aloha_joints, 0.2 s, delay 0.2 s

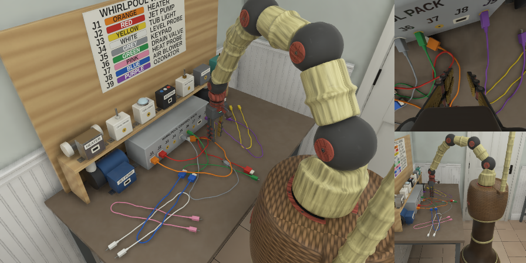R joints 42 43 35 74 0 28 -14, 488 -417 893, 0 0 -100, -46 -89 1, 37. Torso joints 413. Base. Camera 147 568 1777, 31 -70 -64, -92 -40 -1
[0.738, 0.746, 0.604, 1.294, -0.009, 0.492, -0.249, 0.28, 0.413, 0.000, 0.000, 0.000]

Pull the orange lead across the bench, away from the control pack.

[0.741, 0.793, 0.604, 1.262, 0.016, 0.482, -0.283, 0.11, 0.413, 0.000, 0.000, 0.000]
